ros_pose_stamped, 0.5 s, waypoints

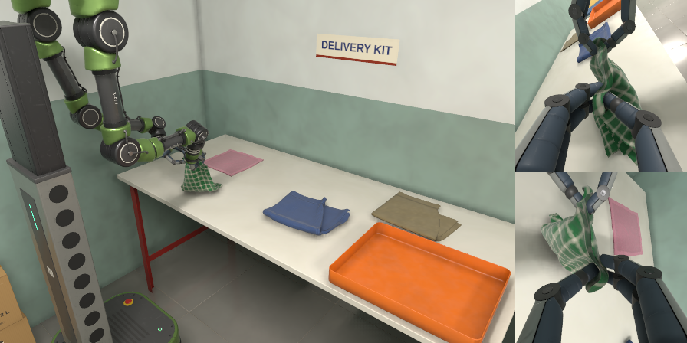R 503 -96 979, 61 47 -63, 72 0 70, 0, tips 0 -11 145, 12 5 145, -12 4 146. L 499 2 963, 28 -88 -38, -81 0 -59, 0, tips 0 6 146, 12 -5 147, -12 -5 148. Base. Camera -529 -1392 1704, 67 61 -43, 67 -75 -2
right_pose: {position: {x: 0.5028, y: -0.0960, z: 0.9793}, orientation: {x: 0.570, y: 0.702, z: 0.416, w: 0.097}}
right_gripper: {position: 0.0000}
right_thumb: {thumb_x: 0.0000, thumb_y: -0.0110, thumb_z: 0.1446}
right_index: {index_x: 0.0115, index_y: 0.0054, index_z: 0.1447}
right_middle: {middle_x: -0.0115, middle_y: 0.0042, middle_z: 0.1464}
left_pose: {position: {x: 0.4994, y: 0.0017, z: 0.9631}, orientation: {x: 0.465, y: -0.690, z: 0.533, w: 0.157}}
left_gripper: {position: 0.0000}
left_thumb: {thumb_x: 0.0000, thumb_y: 0.0063, thumb_z: 0.1458}
left_index: {index_x: 0.0115, index_y: -0.0048, index_z: 0.1473}
left_middle: {middle_x: -0.0115, middle_y: -0.0054, middle_z: 0.1476}
base: {forward: 0.0000, left: 0.0000, turn_left: 0.000}

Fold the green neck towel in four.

right_pose: {position: {x: 0.5420, y: -0.0975, z: 1.0060}, orientation: {x: 0.571, y: 0.702, z: 0.414, w: 0.095}}
right_thumb: {thumb_x: 0.0000, thumb_y: 0.0148, thumb_z: 0.1299}
right_index: {index_x: 0.0115, index_y: -0.0111, index_z: 0.1360}
right_middle: {middle_x: -0.0115, middle_y: -0.0161, middle_z: 0.1355}
left_pose: {position: {x: 0.5452, y: 0.0048, z: 1.0059}, orientation: {x: 0.428, y: -0.698, z: 0.564, w: 0.112}}
left_thumb: {thumb_x: 0.0000, thumb_y: -0.0220, thumb_z: 0.1282}
left_index: {index_x: 0.0115, index_y: 0.0188, index_z: 0.1345}
left_middle: {middle_x: -0.0115, middle_y: 0.0190, middle_z: 0.1339}
base: {forward: 0.0001, left: 0.0000, turn_left: 0.000}
